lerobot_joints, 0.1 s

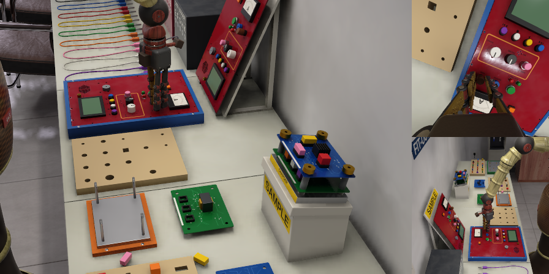R joints -26 41 36 79 0 24 165, 559 256 887, 0 0 -100, -65 76 0, 23. Torso joints 414. Base. Camera 736 -1279 1744, -2 84 -54, 100 3 1
{"j1.pos": -25.8, "j2.pos": 40.7, "j3.pos": 35.5, "j4.pos": 79.2, "j5.pos": 0.2, "j6.pos": 24.5, "j7.pos": 165.2, "grip.pos": 18, "t1.pos": 413.7, "forward.pos": 0.0, "left.pos": 0.0, "turn_left.pos": 0.0}

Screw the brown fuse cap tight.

{"j1.pos": -25.8, "j2.pos": 40.7, "j3.pos": 35.6, "j4.pos": 79.3, "j5.pos": 0.0, "j6.pos": 24.5, "j7.pos": 160.9, "grip.pos": 24, "t1.pos": 413.7, "forward.pos": -0.1, "left.pos": 0.0, "turn_left.pos": 0.0}
